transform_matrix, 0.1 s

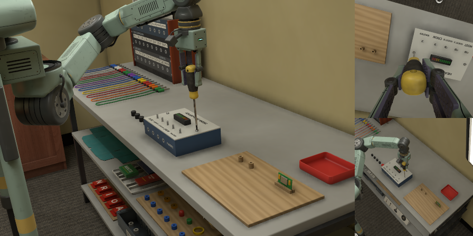R 651 -74 226, 0 0 -100, -18 98 0, 30. Base. Camera -8 -1182 576, 44 83 -34, 86 -50 -8
matrix: -0.984 -0.177 -0.002 0.651 -0.177 0.984 0.001 -0.074 0.002 0.001 -1.000 0.226; gripper: 0.030
base: 0.000 0.000 0.000

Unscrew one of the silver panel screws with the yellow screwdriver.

matrix: -0.967 -0.254 -0.002 0.651 -0.254 0.967 0.000 -0.074 0.002 0.001 -1.000 0.223; gripper: 0.019
